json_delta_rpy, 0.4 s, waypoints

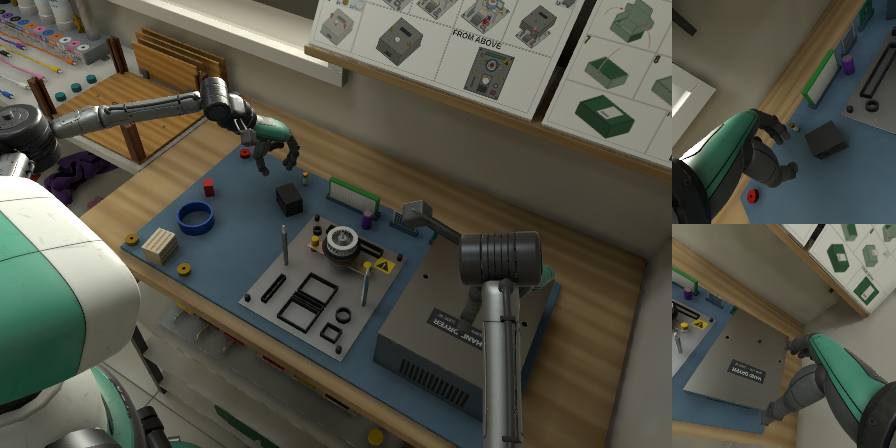R 581 -207 259, 0 -1 -100, 98 19 0, 96, tips 15 -12 123, 21 106 124, 4 106 125, -13 107 122, -28 104 102. L 605 343 79, 0 -1 -100, -99 14 0, 36, tips 15 -21 124, 24 -73 125, 6 -73 125, -10 -40 65, -21 -39 59. Base. Camera 179 -357 811, 44 50 -75, 78 -62 4

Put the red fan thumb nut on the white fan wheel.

{"right": {"position": {"x": 0.0, "y": -0.1, "z": 0.1}, "thumb": {"thumb_x": -0.1, "thumb_y": 0.1, "thumb_z": 0.0}, "index": {"index_x": 0.0, "index_y": -0.1, "index_z": 0.0}, "ring": {"ring_x": 0.0, "ring_y": -0.1, "ring_z": 0.0}}, "left": {"position": {"x": 7.6, "y": 141.1, "z": -27.8}, "rotation": {"roll": 0.4, "pitch": 0.3, "yaw": 18.3}, "grip": 0.40, "thumb": {"thumb_x": 0.1, "thumb_y": 1.1, "thumb_z": 0.1}, "index": {"index_x": 0.0, "index_y": -0.2, "index_z": 0.9}, "middle": {"middle_x": 0.0, "middle_y": -0.7, "middle_z": 1.1}, "ring": {"ring_x": 0.0, "ring_y": -0.1, "ring_z": 1.0}, "little": {"little_x": 0.3, "little_y": 0.0, "little_z": -0.3}}}
